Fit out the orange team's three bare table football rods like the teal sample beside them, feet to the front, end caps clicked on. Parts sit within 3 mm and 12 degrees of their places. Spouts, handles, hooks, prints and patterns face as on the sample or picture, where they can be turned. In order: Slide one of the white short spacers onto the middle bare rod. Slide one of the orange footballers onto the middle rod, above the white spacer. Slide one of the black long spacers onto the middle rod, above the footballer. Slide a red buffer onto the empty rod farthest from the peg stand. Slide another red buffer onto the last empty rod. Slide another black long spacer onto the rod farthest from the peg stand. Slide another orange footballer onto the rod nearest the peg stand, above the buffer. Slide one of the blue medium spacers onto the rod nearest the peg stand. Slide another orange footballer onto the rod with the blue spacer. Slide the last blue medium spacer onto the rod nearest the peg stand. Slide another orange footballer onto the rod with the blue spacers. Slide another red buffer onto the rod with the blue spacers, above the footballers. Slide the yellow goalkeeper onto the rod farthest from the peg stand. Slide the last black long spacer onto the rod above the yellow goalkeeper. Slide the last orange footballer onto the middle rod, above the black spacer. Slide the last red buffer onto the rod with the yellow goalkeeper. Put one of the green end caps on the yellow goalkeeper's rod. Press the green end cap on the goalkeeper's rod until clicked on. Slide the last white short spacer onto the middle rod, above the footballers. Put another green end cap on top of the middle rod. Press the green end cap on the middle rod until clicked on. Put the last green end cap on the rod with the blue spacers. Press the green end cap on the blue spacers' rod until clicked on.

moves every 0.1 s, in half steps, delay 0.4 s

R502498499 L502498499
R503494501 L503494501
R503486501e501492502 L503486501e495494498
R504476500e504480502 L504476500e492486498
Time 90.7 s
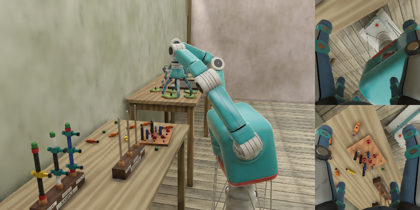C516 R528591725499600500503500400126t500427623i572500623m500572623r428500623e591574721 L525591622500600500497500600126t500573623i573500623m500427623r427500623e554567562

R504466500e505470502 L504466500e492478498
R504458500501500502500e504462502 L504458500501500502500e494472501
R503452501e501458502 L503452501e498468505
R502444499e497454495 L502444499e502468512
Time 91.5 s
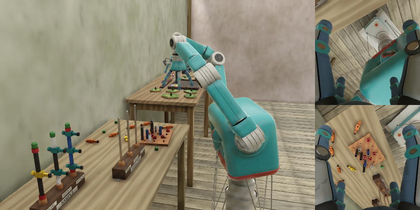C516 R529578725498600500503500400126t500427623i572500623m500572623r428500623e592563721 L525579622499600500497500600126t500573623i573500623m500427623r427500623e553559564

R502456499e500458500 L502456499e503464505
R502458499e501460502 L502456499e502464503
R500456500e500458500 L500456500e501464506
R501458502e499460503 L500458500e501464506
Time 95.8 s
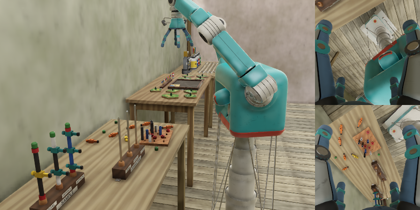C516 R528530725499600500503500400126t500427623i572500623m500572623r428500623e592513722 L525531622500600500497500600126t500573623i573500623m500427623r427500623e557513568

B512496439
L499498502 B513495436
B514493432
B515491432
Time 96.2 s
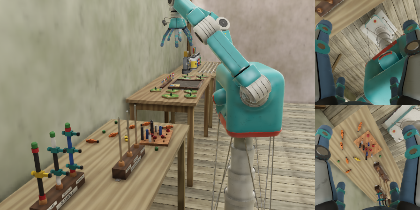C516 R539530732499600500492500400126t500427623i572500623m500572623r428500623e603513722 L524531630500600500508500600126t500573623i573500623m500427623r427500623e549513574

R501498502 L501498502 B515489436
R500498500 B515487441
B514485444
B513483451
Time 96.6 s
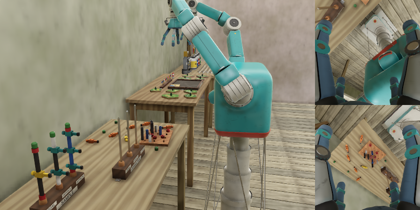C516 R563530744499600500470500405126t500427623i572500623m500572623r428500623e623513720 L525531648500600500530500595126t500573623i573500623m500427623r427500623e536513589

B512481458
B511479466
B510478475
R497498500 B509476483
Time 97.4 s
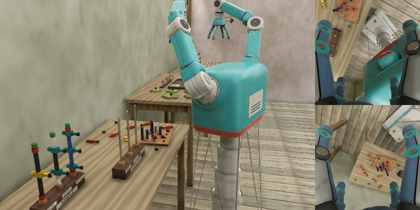C516 R602530751499600500438500421126t500427623i572500623m500572623r428500623e649513708 L533531675500600500562500579126t500573623i573500623m500427623r427500623e523513613

hold
hold
hold
hold
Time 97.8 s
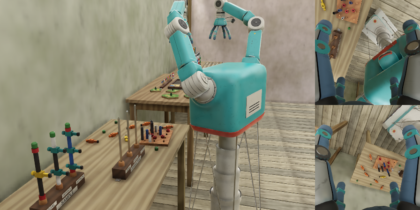C516 R602530752499600500437500422126t500427623i572500623m500572623r428500623e648513708 L533531676500600500563500578126t500573623i573500623m500427623r427500623e523513613

Li501500500r499500500 B500500500
Li507500497r493500497
Li513500493r487500493
Li519500488r481500488
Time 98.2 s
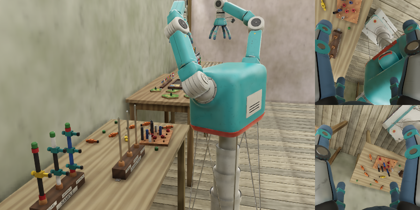C516 R602530751499600500438500422126t500427623i572500623m500572623r428500623e648513708 L533531675500600500563500578126t500573623i573500623m500427623r427500623e523513613

hold
R497498500 L497498500i511500492r489500492
Li506500495r494500495
R505496497 L505496497
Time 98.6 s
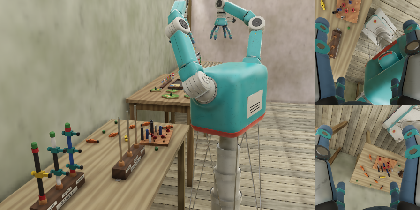C516 R604530751499600500437500422126t500427623i572500623m500572623r428500623e649513708 L534531675500600500563500578126t500573623i582500619m500427623r418500619e523513613

hold
L496510499500498500500t500493500m500508500
L487534497500496500500t500488500m500512500
L477560493500492500500t500489500m500511500
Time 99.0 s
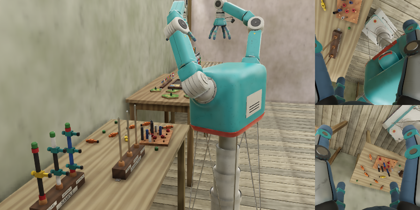C516 R603530751499600500438500422126t500427623i572500623m500572623r428500623e648513708 L533531675500600500563500578126t500573623i596500609m500427623r404500609e523513613

L467582493500488500500t500491499m500511499
L462596492500488500500t500494500m500511500
L461600491502488501500t500495500m500511500
L461600491502486501500t500495500m500512500e441520477
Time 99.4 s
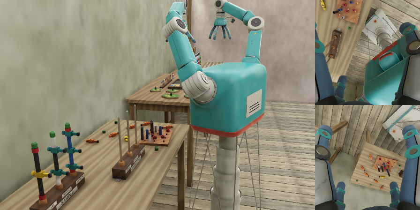C516 R603530752499600500438500422126t500427623i572500623m500572623r428500623e648513708 L531536675500600500561500579113t500563624i594500610m500437624r406500610e515513610

L462600492501486498500t500493500m500512500e450524482
L462600492501488498500t500492500m500512500
L462600492500488500500t500492500m500512500
L461598491500486500500t500492500m500512500
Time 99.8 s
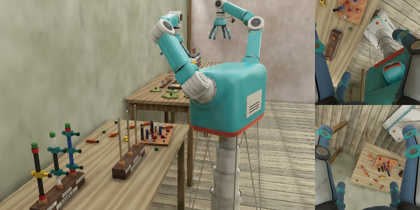C516 R602530752499600500438500422126t500427623i572500623m500572623r428500623e648513708 L523557673500600500553500585092t500555623i594500610m500450623r406500610e501517604

L462598492500486500500t500493500m500512500
L462598492500486500500t500489500m500513500
L462600492500486500500t500488500m500506500e472536502
L461602491500488500500t500488500m500506500
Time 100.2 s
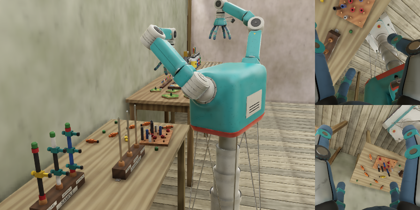C516 R602530751499600500438500422126t500427623i572500623m500572623r428500623e648513708 L514579672500600500544500590069t500546623i594500610m500464623r406500610e491524602

L462598492502488501500t500487500
L462600492502486501500t500497499m500507498
L462600492500486500500t500489496i499500500m500518492r500500499
L462598492500486500500t500497499i502500498m500503499r498500498
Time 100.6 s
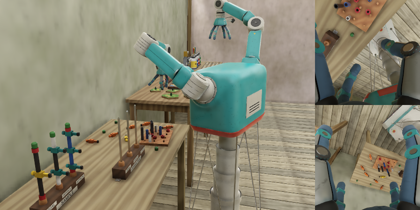C516 R602530751499600500438500422126t500427623i572500623m500572623r428500623e648513708 L506601670500600500534500594044t500533623i594500610m500475623r406500610e484532603

L461600493500486500500t500490497i501500499m500510496r499500499
L461600491500488500500t500502502i504500497m500491504r497500497e487552512
L461598491502488501500t500502502e488554511
L465590492502488501500m500491503
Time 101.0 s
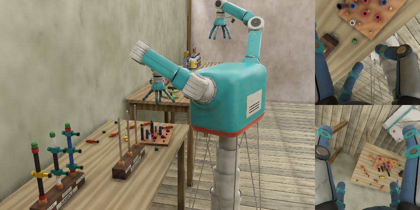C516 R602530751499600500438500422126t500427623i572500623m500572623r428500623e648513708 L497623669500600500525500597021t500521621i593500612m500487620r407500611e479543604

L471576494500488500500
L480552496500492500500
L491524498
hold
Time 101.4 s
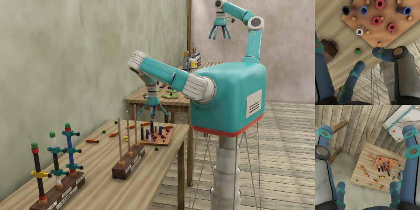C516 R603530752499600500438500422126t500427623i572500623m500572623r428500623e648513708 L488645667500600500515500599026t500521623i595500610m500481623r407500612e476555606

hold
hold
hold
hold
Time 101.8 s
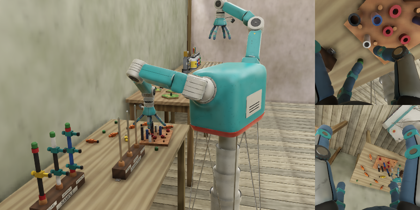C516 R602530752499600500438500422126t500427623i572500623m500572623r428500623e648513708 L485655667500600500511500599029t500522623i596500609m500479623r408500612e475561607

L501494498
L501492498
hold
hold
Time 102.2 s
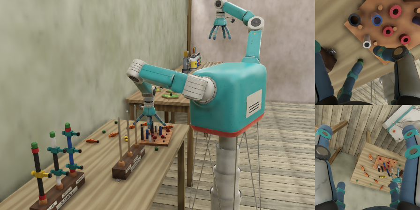C516 R602530752499600500438500422126t500427623i572500623m500572623r428500623e648513708 L485655667500600500511500599029t500522623i596500609m500479623r408500612e475561607

hold
L501508498
L500520497499500502500
L500534497
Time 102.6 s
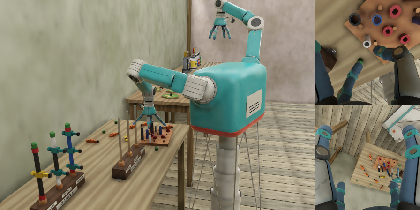C516 R602530751499600500438500422126t500427623i572500623m500572623r428500623e648513708 L485654667500600500511500599029t500522623i596500609m500479623r408500612e475560607

L501544498
L501550498
L501546498
L501538498
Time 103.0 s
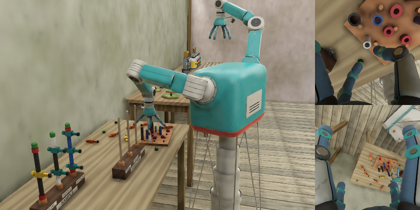C516 R602530751499600500438500422126t500427623i572500623m500572623r428500623e648513708 L485657666500600500511500599029t500522623i596500609m500479623r408500612e475563608

L500526500
L501512498
hold
L501498498
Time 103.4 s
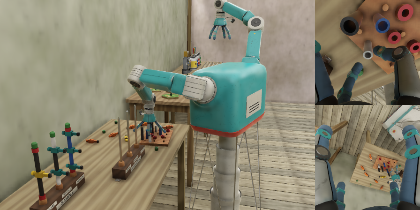C516 R602530751499600500438500422126t500427623i572500623m500572623r428500623e648513708 L485668666500600500511500599029t500522623i596500609m500479623r408500612e476570610

hold
Lt500496500m500504500
Lt500495500m500505500
Lt500495500m500505500
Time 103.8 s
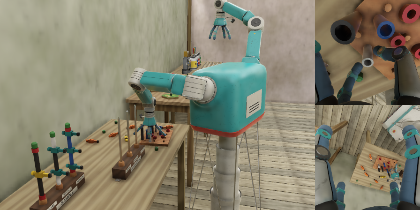C516 R602530751499600500438500422126t500427623i572500623m500572623r428500623e648513708 L485670666499600500511500599029t500522623i596500609m500479623r408500612e476572610

Lt500495500m500505500
Lt500495500m500505500
Lt500495500m500505500
Lt500499499m500502499
Lt500496497i499500501m500507496r497500497
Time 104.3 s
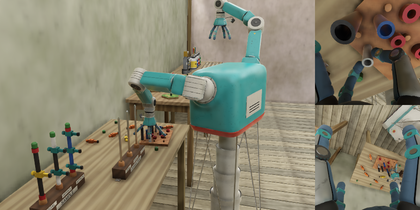C516 R602530751499600500438500422126t500427623i572500623m500572623r428500623e648513708 L485670666499600500511500599018t500516623i596500609m500484623r408500612e476572610

Lt500493496i496500503m500512494r499500499
Lt500491495i495500504m500513493r502500502
L500492500i495500504r504500503
L500468500t500491496i495500504r504500503
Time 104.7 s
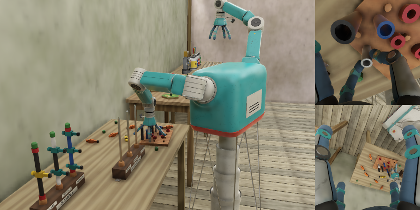C516 R602530751499600500438500422126t500427623i572500623m500572623r428500623e648513708 L485670666499600500511500599014t500514623i596500609m500486623r408500612e476572610

L500440497i495500504r504500503
L498414487500506500500i494500504r504500503
L494396476500510500500i494500504r503500502e487422466
L490392465500514500500i494500504
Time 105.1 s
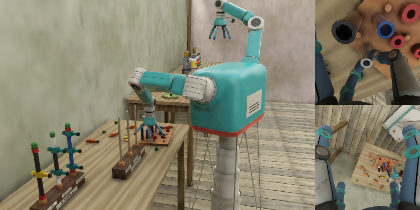C516 R602530752499600500438500422126t500427623i572500623m500572623r428500623e648513708 L485668666500600500511500599012t500513622i590500613m500487623r412500615e476570609

L486394457500518500500i494500503
L483400449498522499500
L481402448498524499500
L481402445500526500500i497500502
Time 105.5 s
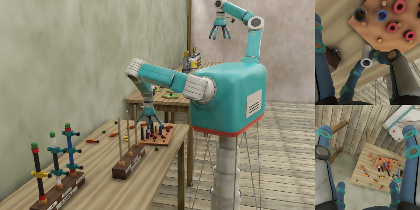C516 R602530752499600500438500422126t500427623i572500623m500572623r428500623e648513708 L483648662499600500517500598012t500513623i584500618m500487623r416500618e473555602

L481402445500526500500i496500502
L482404443499524502500e501450425
L481404445497524500500i499500500e505456426
L481402445498524499500i499500500e508462426
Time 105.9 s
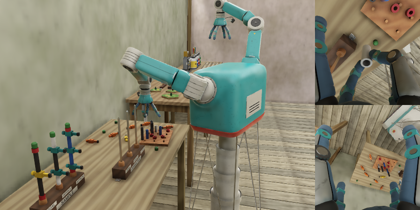C516 R602530752499600500438500422126t500427623i572500623m500572623r428500623e648513708 L479627651500600500534500594012t500513623i579500620m500487623r417500619e470542586

L481406445500524500500
L478408439500526500500
L476416430498528499500
L472436419497528500500
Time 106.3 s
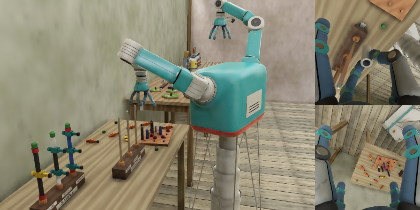C516 R603530752499600500438500422126t500427623i572500623m500572623r428500623e648513708 L475607639500600500551500586012t500513623i576500622m500487623r417500619e471532569

L467458406499528502500
L465486399500528500500
L465506399500526500500e515526408
L472514416498522499500e517522428
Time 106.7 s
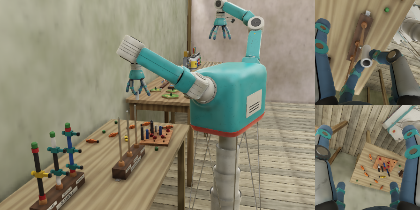C516 R603530752499600500438500422126t500427623i572500623m500572623r428500623e648513708 L470590624500600500567500574012t500513623i575500622m500487623r417500619e473530552

L479512438499516502500
L489508467499508502500
L494502485
hold
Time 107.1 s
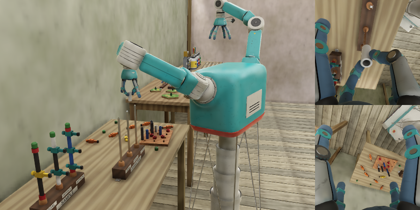C516 R602530751499600500438500422126t500427623i572500623m500572623r428500623e648513708 L462590604500600500580500560012t500513623i575500622m500487623r417500619e476535533

hold
hold
L500522497501500498500t500493496m500510495
L500546497503500497500m500508496
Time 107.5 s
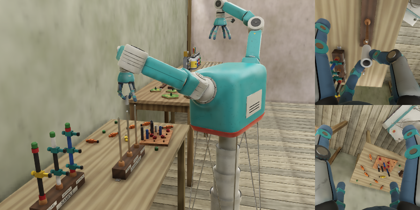C516 R602530751499600500438500422126t500427623i572500623m500572623r428500623e648513708 L461591600500600500582500557012t500513623i575500622m500487623r417500619e477536528

L500548497503500497500t500494497i501500500
L500538500i502500499m500507497r497500498
L502534501t500495498i502500499
L502534501i503500499m500507497r496500497
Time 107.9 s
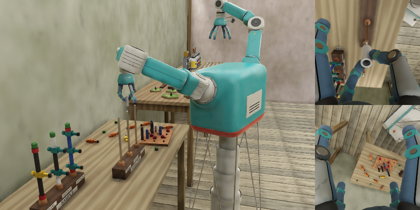C516 R603530751499600500438500422126t500427623i572500623m500572623r428500623e648513708 L461596599501600501582499557012t500513623i575500622m500487623r417500619e476538528

L501534498i503500499
L500532497503500500500t500495498i503500499
L501526496513500503500i502500499m500506497r496500497
L501520496525500508500i502500499
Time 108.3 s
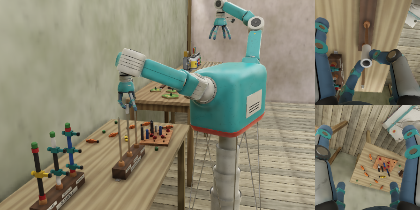C516 R603530751499600500438500422126t500427623i572500623m500572623r428500623e648513708 L461605600501600501582498557013t500513623i577500621m500486623r416500618e475540528

L502518494531498510500
L502516494531498510500t500495497i501500499r495500497
L502518494532498509500i501500499
L502518494532496509500
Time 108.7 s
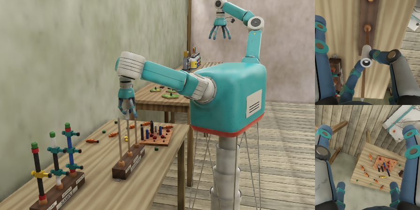C516 R602530752499600500438500422126t500427623i572500623m500572623r428500623e648513708 L460611599499599510582495557013t500513623i581500620m500487623r417500619e476543524

L502518494532496509500
L503518497531496510500
L503520497531496510500
L501520496532494509500
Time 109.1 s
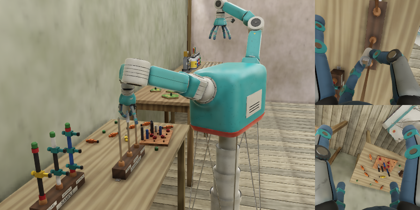C516 R603530752499600500438500422126t500427623i572500623m500572623r428500623e648513708 L460615599492594533581487557013t500513623i582500619m500487622r413500616e482548513

L501518496532494509500
L501522496528494508500m500504499
L501540498517496504500
L500558500
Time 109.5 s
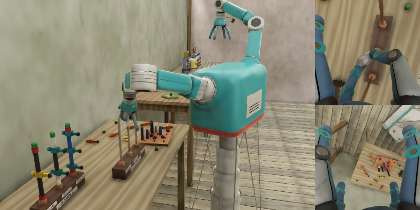C516 R603530751499600500438500422126t500427623i572500623m500572623r428500623e648513708 L460620599484583553580480556013t500513623i582500619m500487622r412500615e489551505

L500568500
L500570500
L501568498
L501566498
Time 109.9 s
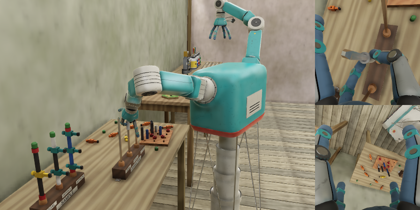C516 R603530751499600500438500422126t500427623i572500623m500572623r428500623e648513708 L460628599479574563580475555013t500513623i582500619m500487623r412500615e489553504

L500560500
L500552500
L500546500
L500538500
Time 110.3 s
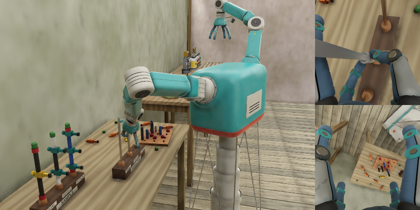C516 R603530751499600500438500422126t500427623i572500623m500572623r428500623e648513708 L461643599479575563580475555013t500513623i582500619m500487623r412500615e481557510

L501530498
L501514498
hold
L500498500i501500500m500506497
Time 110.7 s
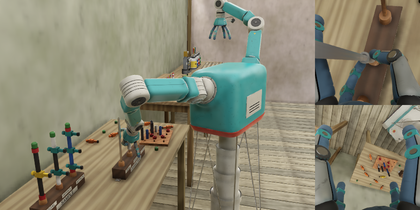C516 R603530751499600500438500422126t500427623i572500623m500572623r428500623e648513708 L460654599479574563580475555013t500513623i582500619m500487623r412500615e478566511

hold
hold
Lt500496498m500505498
Lt500498499m500502499
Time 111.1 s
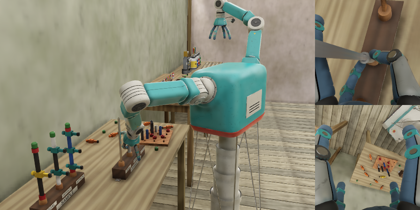C516 R603530751499600500437500422126t500427623i572500623m500572623r428500623e648513708 L461656599479574563580475555013t500513623i583500618m500487623r412500615e478568511

Lt500501500m500499500e505508491
L501490498t500502500m500498500
L501470498t500503500m500497500
L500442500t500504500m500496500
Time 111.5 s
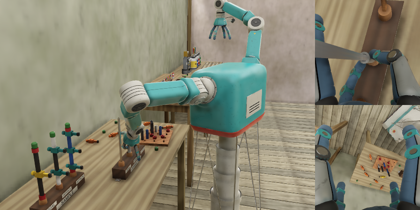C516 R603530751499600500437500422126t500427623i572500623m500572623r428500623e648513708 L460656599479574563580475555013t500513623i583500618m500487623r412500615e478568511

L502416501t500508500i505500497m500492500r497500498
L500400500t500507500i508500494r495500496
L498396499497500500500t500505500m500494500r495500496
L500396500493502499500i504500497
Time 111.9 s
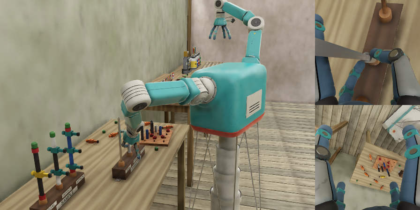C516 R602530751499600500438500422126t500427623i572500623m500572623r428500623e648513708 L460650599479574563579475555020t500517623i583500619m500484623r412500615e480565509

L499398502485504496500i504500497r497500497
L500400503477506493500i505500496r497500497
L500414503469506490500r497500497
L500432506466504487500i503500497r498500498
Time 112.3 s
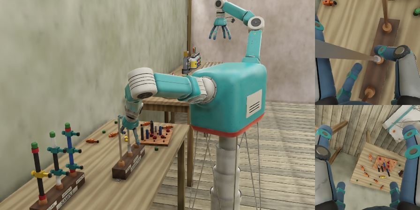C516 R603530751499600500438500422126t500427623i572500623m500572623r428500623e648513708 L460629599479576562580477556034t500524623i588500615m500476623r408500612e488553504

L493446505465500489500i503500497
L486452504467492490500i505500495r498500498
L479460503472482490500i505500496r498500498
L473468504478474492500
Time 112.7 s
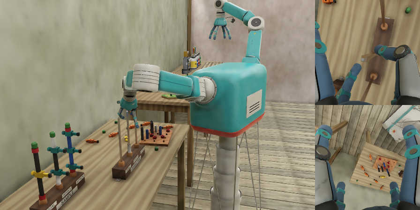C516 R603530751499600500437500422126t500427623i572500623m500572623r428500623e648513708 L460611599487588545581483556035t500524623i592500613m500476623r408500612e487550506

L466478503484470494500i502500498r497500497
L463482503488466495500i502500498
L463486503491464495500
L462486502492464494500
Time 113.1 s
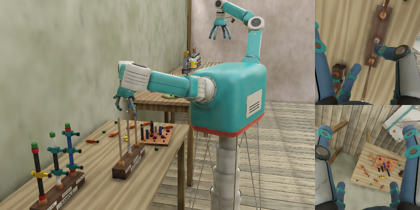C516 R603530751499600500437500422126t500427623i572500623m500572623r428500623e648513708 L456603600490596525573490568035t500524623i594500610m500476623r410500614e479551515

L462488502492464494500
L461488503492464494500
L461486503492466494500
L461486503495464493500
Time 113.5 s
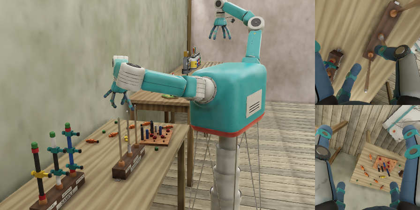C516 R603530751499600500437500422126t500427623i572500623m500572623r428500623e648513708 L448600600489598515553493585035t500524623i596500609m500476623r410500614e474552522

L463486503495464493500
L462486502494464492500e487494534
L461486503495464490500e489490535
L462486502496466492500
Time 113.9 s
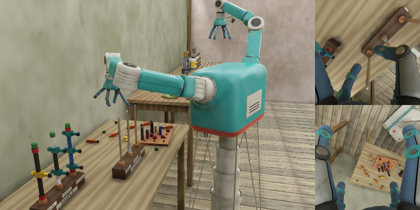C516 R603530751499600500437500422126t500427623i572500623m500572623r428500623e648513708 L439598601492599507528496596035t500524623i596500609m500476623r410500614e470552529

L467488501497470495500
L473490501498476496500
L484492500498484496500
hold
